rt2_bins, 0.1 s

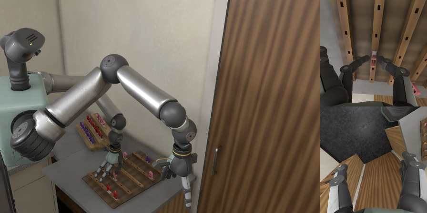R 501 -453 1297, 0 0 -100, 0 100 0, 126, tips 0 -75 145, 23 74 147, 0 74 147, -23 74 147. L 435 130 928, -6 -1 -100, 94 34 -6, 18, tips 0 18 145, 23 -102 129, 0 -17 146, -23 -102 129. Base. Camera 101 -1130 2006, 38 81 -45, 92 -40 5

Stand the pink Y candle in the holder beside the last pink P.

0 128 128 128 128 128 128 0 128 128 128 128 128 128 128 128 128 128 128 128 128 128 128 128 128 128 232 128 125 128 128 128 128 128 130 128 128 128 128 128 128 128
